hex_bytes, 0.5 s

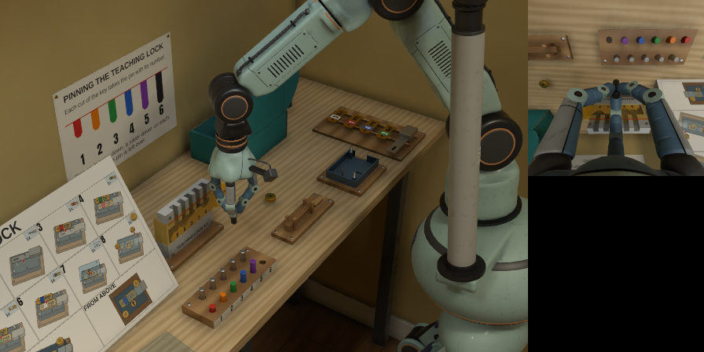R -60 958 1262, 0 100 -1, -90 0 -43, 6, tips 0 -10 146, 9 5 146, -11 6 146. Base. Camera 1101, 0 57 82, 100 0 0

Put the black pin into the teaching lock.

480B7964A7F18027E5F0E80081B7E67E47F27E58117FC7E4800800800
